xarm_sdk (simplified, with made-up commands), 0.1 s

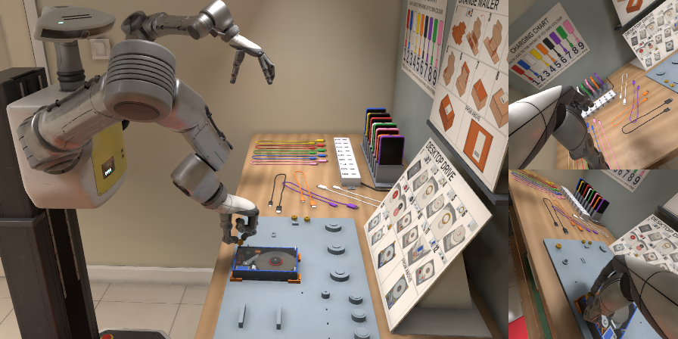R 467 -127 59, 2 2 -100, 83 55 3, 0, tips 18 39 123, 19 63 124, 7 48 68, -11 46 61. L 451 419 335, 0 0 -100, -100 0 0, 104, tips 9 10 133, 25 -112 135, 6 -113 135, -11 -113 131. Base. Camera 605 -1133 662, -9 92 -38, 100 9 -2
right.set_servo_cartesian([467.3, -127.4, 58.9, 178.5, -0.2, 123.5])
right.set_gripper_position(3)
right.move_thumb(17.8, 39.3, 122.8)
right.move_index(18.7, 63.4, 124.2)
right.move_middle(6.7, 48.4, 68.4)
right.move_ring(-11.4, 46.1, 61.2)
left.set_servo_cartesian([451.1, 419.0, 335.5, -179.8, -0.1, -90.0])
left.set_gripper_position(850)
left.move_thumb(8.8, 9.9, 133.1)
left.move_index(24.9, -112.5, 134.8)
left.move_middle(6.5, -112.6, 135.3)
left.move_ring(-11.4, -113.3, 131.3)
base.move(0.0, 0.0, 0.0)

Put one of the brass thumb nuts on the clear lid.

right.set_servo_cartesian([467.0, -126.9, 54.1, 178.5, -0.2, 123.5])
right.set_gripper_position(0)
right.move_thumb(17.8, 45.4, 120.6)
right.move_index(19.2, 57.4, 121.3)
right.move_middle(6.7, 48.5, 68.4)
right.move_ring(-11.4, 46.1, 61.3)
left.set_servo_cartesian([451.1, 419.1, 335.4, -179.8, -0.1, -90.0])
